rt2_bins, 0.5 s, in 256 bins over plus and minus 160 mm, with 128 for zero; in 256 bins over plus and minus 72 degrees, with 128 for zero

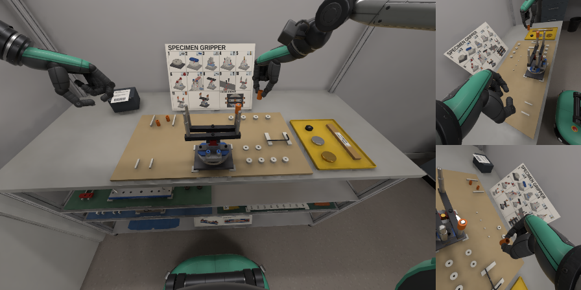R 565 -162 231, 1 1 -100, 84 55 1, 3, tips 15 34 124, 16 60 126, 7 44 63, -10 43 56, -22 41 51. L 480 272 248, -25 -24 -94, -70 71 0, 4, tips 18 -33 106, 18 -61 108, 6 -43 74, -10 -40 66, -22 -39 60. Base. Head -3 40. Camera 147 -4 455, 67 -4 -75, -5 -100 1

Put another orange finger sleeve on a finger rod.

0 61 180 156 129 127 144 255 128 128 128 128 128 128 128 128 128 128 128 128 128 128 128 128 128 128 128 128 128 243 128 128 128 128 128 128 128 128 128 128 128 128 128 128 128 128 128 128 128 128
